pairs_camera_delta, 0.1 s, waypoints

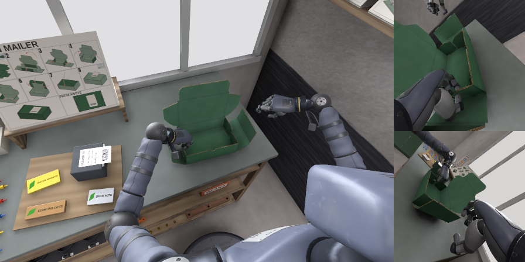R 290 -73 909, -46 26 85, -88 -28 -39, 29, tips 16 17 107, 16 77 107, 6 44 75, -10 40 66, -21 39 60. L -61 81 903, -8 57 82, -82 43 -38, 0, tips 14 -37 105, 20 -51 108, 6 -45 63, -10 -43 56, -22 -42 50. Base. Camera 810, 7 -59 -81

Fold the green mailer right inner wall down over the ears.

R: position x=+9 y=+1 z=+9 rotation rx=+1.1 ry=+0.0 rz=+1.6 grip=+1 thumb thumb_x=+0 thumb_y=-1 thumb_z=+0 index index_x=+0 index_y=+0 index_z=+0 middle middle_x=+0 middle_y=+0 middle_z=+0 ring ring_x=+0 ring_y=+0 ring_z=+0 little little_x=+0 little_y=+0 little_z=+0 | L: position x=-2 y=+4 z=+7 rotation rx=-0.9 ry=+0.1 rz=-0.1 grip=+1 thumb thumb_x=+9 thumb_y=-22 thumb_z=-13 index index_x=+4 index_y=+19 index_z=-15 middle middle_x=+0 middle_y=+1 middle_z=+1 ring ring_x=+0 ring_y=+0 ring_z=+0 little little_x=+0 little_y=+0 little_z=+0 | base forward=+0 left=+0 turn_left=+0.0
